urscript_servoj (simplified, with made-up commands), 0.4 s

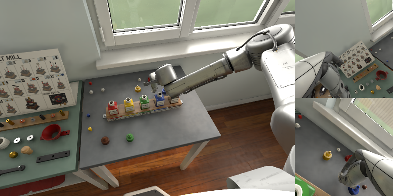R joints 73 52 -108 105 25 -51 106, 665 -179 42, 0 0 -100, 100 0 0, 1, tips 17 39 134, 17 65 135, 7 47 72, -11 45 64. L joints -1 87 45 124 92 -97 32, 441 515 481, 0 0 -100, -100 0 0, 104, tips 9 10 133, 25 -112 135, 7 -113 135, -11 -113 131. Torso joints 715. Base. Head -13 51. Camera 129 -16 658, 61 -14 -78, -23 -97 0
right: servoj([1.2749, 0.9005, -1.8811, 1.8295, 0.4305, -0.8967, 1.8488])
right: rq_move(253)
right: set_thumb([0.017, 0.039, 0.134])
right: set_index([0.017, 0.065, 0.135])
right: set_middle([0.007, 0.047, 0.072])
right: set_ring([-0.011, 0.045, 0.064])
left: servoj([-0.0145, 1.5231, 0.7822, 2.1644, 1.6099, -1.6903, 0.5617])
left: rq_move(0)
left: set_thumb([0.009, 0.010, 0.133])
left: set_index([0.025, -0.112, 0.135])
left: set_middle([0.007, -0.113, 0.135])
left: set_ring([-0.011, -0.113, 0.131])
set_torso([0.715])
set_base([0.000, 0.000, 0.0000])
set_head([-0.2285, 0.8904])

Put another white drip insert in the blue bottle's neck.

right: servoj([1.3980, 1.0382, -1.8838, 2.0928, 0.5052, -1.0109, 1.8504])
right: rq_move(255)
right: set_thumb([0.017, 0.042, 0.132])
right: set_index([0.017, 0.062, 0.134])
left: servoj([-0.0145, 1.5228, 0.7830, 2.1655, 1.6099, -1.6909, 0.5624])
set_base([0.000, 0.000, 0.0002])
